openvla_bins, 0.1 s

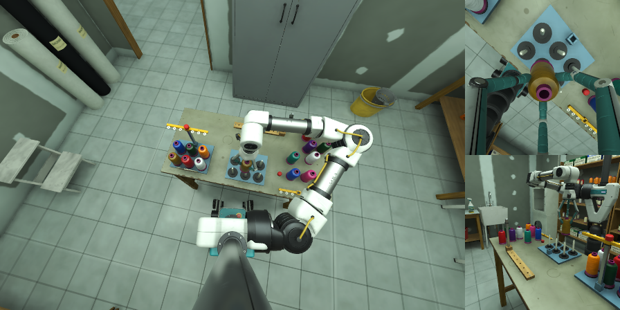R 72 42 848, 1 36 93, 100 -7 1, 47, tips 0 -28 198, 27 16 199, -26 16 199. Base. Camera 1032, 0 -36 -93

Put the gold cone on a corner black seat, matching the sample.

116 128 130 128 128 128 48 128 128 128 128 128 128 128 128 128 128 128 128
